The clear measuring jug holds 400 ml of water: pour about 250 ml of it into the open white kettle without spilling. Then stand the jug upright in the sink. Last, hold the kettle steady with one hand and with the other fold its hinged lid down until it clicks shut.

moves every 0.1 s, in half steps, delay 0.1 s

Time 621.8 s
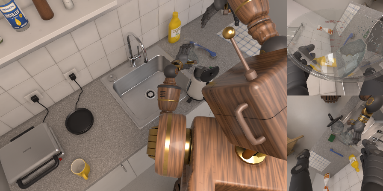C558 R575667448500600500401500516126t500425645i523574647m500574647r477574647e597632368 L550739466555534576514586451105t500566645i523442647m500443647r477446647e506752343

L493504502480500487500
L496500502481500488500
R501498499 L500500503483502489500
L502502504487502494500
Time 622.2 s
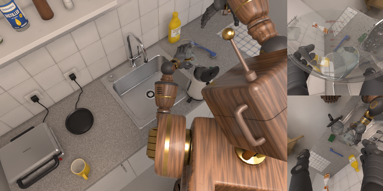C558 R574666447500600500401500516126t500425645i523574647m500574647r477574647e597632368 L549740467559540570522576439105t500566645i523442647m500443647r477446647e503750347

R501500501 L502500504493500496500
L500498500
hold
hold
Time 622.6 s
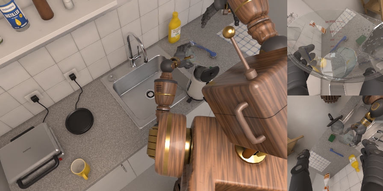C558 R575667448500600500401500516126t500425645i523574647m500574647r477574647e597633368 L549741468560542568523572435105t500566645i523442647m500443647r477446647e502749350

hold
L497498497
hold
hold
